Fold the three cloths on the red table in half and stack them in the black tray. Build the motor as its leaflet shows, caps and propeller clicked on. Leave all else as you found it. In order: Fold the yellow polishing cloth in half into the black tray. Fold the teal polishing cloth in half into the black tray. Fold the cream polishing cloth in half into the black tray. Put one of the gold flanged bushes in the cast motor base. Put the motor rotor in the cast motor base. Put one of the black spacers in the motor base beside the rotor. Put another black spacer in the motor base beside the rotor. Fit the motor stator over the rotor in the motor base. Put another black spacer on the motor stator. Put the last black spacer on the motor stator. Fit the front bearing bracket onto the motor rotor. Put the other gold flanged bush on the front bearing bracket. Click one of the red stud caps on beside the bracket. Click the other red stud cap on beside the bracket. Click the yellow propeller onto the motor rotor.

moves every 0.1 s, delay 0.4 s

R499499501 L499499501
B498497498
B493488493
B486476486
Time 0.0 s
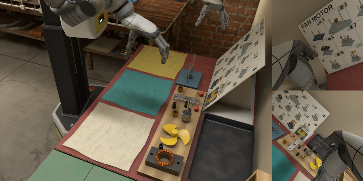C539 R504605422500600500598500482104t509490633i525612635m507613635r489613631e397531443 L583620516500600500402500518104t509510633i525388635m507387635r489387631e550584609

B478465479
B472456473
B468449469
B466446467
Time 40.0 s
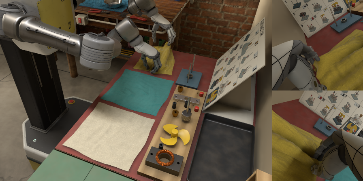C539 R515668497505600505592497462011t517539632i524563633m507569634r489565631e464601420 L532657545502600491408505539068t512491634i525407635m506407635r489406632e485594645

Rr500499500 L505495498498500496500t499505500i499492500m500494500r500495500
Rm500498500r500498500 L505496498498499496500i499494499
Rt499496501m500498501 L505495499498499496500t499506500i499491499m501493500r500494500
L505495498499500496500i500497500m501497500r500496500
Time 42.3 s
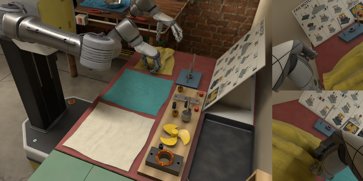C539 R515668497506600504592497461015t516536633i525567635m507568635r489562631e464601420 L539652543516598485410521538104t509510633i525389635m507388635r488387632e484597646

Rt501516495i498489497m500494499 L511499483497500503500
Rt501516494i499491497m499494498 L512501481497500503500e516507484
R498500500t500512496i499493498m499494499r500498500 L512501480496501503500
Rt500511496 L512501481496501503500
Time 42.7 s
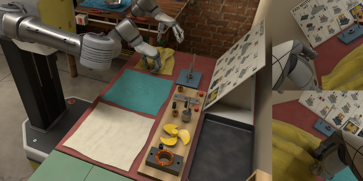C539 R515668497505600505592497462015t516537633i525566635m507568635r489565631e464601420 L541652541515598484410520538104t509510633i524389635m507388635r488387632e486598644

R498499500t500510496m500495499 L512502481496501504500
Rt500512495i499492497m500494498r500498500 L511503481496501504500
R499499499t500512495m500494498 L510503480496501503500
Rt500512495 L510503481497500502500
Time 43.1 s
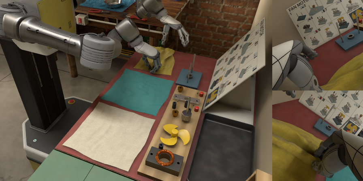C539 R515668498505600505592497462002t518545631i524560634m506566634r489561631e464602421 L546653532509597478409517538104t509510633i524389635m507388635r488387632e492601639

Rt500512495 L510505481
R498499500t500512495 L509508481
Rt500512495 L507509483
R499498500t500512495 L505509486
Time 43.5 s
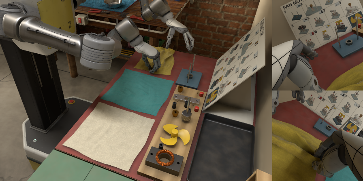C539 R515668497505600505592497462001t518545631i524560634m506564634r489559631e464601420 L551655524504596473409514538104t509510633i524389635m507388635r488387632e497605633

Rt500512495 L504507490
R499498499t500512495i499491497m500495498 L502504493
R498498499t500512495
Rt500512495r500499500 L499500499
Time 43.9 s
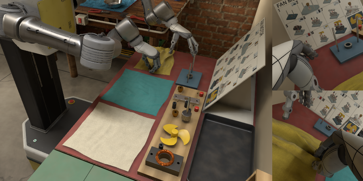C539 R515668497505600505592497461001t518545631i524560634m506564634r489559631e464601420 L555658517503596473408514538104t509510633i524389635m507388635r488387632e501610626

R499499500t501513495m500495498
Rt501513495
Rt501513495
Rt501513495
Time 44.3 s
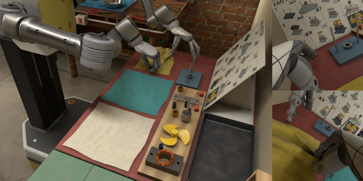C539 R515667497505600505592497461001t518545631i524560634m506563634r489559631e464601420 L556660514503596472408514538104t509510633i524389635m507388635r488387632e503613623

Rt501513495
Rt501513495 L499500500
Rt501513495 L499501500
Rt501513495 L499503500
Rt501513495m500494498 L499505501
Rt501513495 L499505501
Rt501513495 L499505501
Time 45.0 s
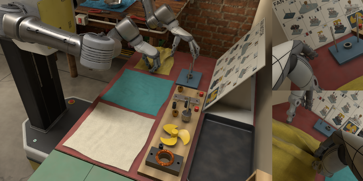C539 R515667497505600505592497461001t518545632i524560634m507563634r489558631e464601420 L557661515503596472408514538104t509510633i524389635m507388635r488387632e503613623

Rt501514495i499490497r500499500 L499505501
Rt501514495 L499505502
Rt501514495m499494498 L499504501
Rt501515494i498490496r500499500 L499503501
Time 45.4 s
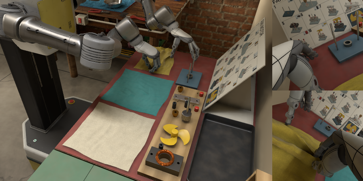C539 R515667497505600505592497461001t518545632i524560634m507563635r489558631e464601420 L557663515503596472408514538104t509510633i524389635m507388635r488387632e502614623

Rt501515494m499493498
Rt501515494
Rt501515494
Rt501515494 L500499498
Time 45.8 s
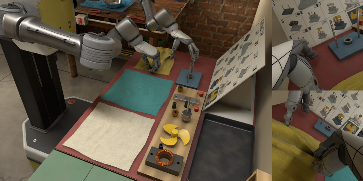C539 R515667497505600505592497461001t518544632i525559635m507563635r489557631e464601420 L557665516503596472408514538104t509510633i524389635m507388635r488387632e502616624

Rt501516494i498489496r500499500 L502499497
Rt501516494 L504499497
Rt501516494 L505499497
Rt501516494m500493497 L505499496
Rt501516494 L505499496
Rt501516493 L505499496
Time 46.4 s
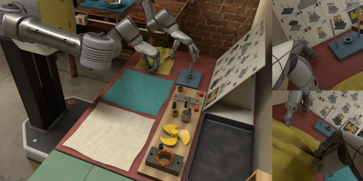C539 R515667497505600505592497461000t518544632i524559635m506562635r489556631e464601420 L557666515503596472408514538104t509510633i524389635m507388635r488387632e502616623

Rt501516493 L505498497e504498494
Rt501516493 L505498497e504497494
Rt501516493 L505498496
Rt501516493 L505499496
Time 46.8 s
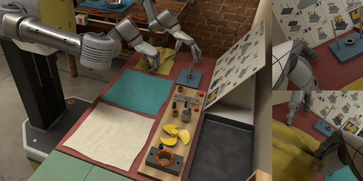C539 R515667497505600505592497461000t518544633i524559635m506562635r489556631e464601420 L560666514503596472408514538104t509510633i524389635m507388635r488387632e503616621

Rt501516494 L505499496
Rt501516494 L504499497
Rt501516493 L502499498
Rt501516493 L501499498
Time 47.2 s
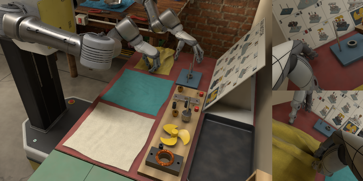C539 R515667497505600505592497461000t518544633i524559635m506562635r489556631e464601420 L562665513503596473408514538104t509510633i524389635m507388635r488387632e504615620

Rt501516493
Rt501516493
Rt501516493 L499498500
Rt501516494
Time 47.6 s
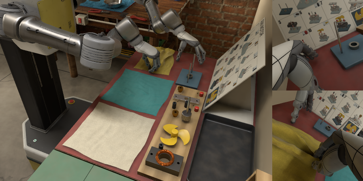C539 R515667497505600505592497461000t518544633i524559635m506562635r489556631e464601420 L564666512503596472408514538104t509510633i524389635m507388635r488387632e505616618

Rt501517494
Rt501517493
Rt501516493 L499498500
Rt501516493i498488495r500499500 L499497500500501501500
Rt501517493 L497495501
Rt501517493 L496493502501500502500
Rt501517493 L494494503
Rt501517493 L492496503501500502500
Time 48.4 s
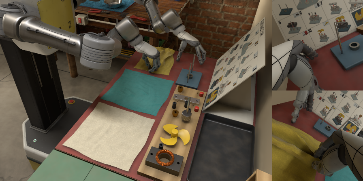C539 R515667497505600505592497461000t518544633i524559635m506562635r489556631e464601420 L565665511503596472408514538104t509510633i524389635m507388635r488387632e505616618

Rt501517493 L490498504
Rt501517493 L489498506
Rt501517493 L489499506
Rt501517493 L489499506
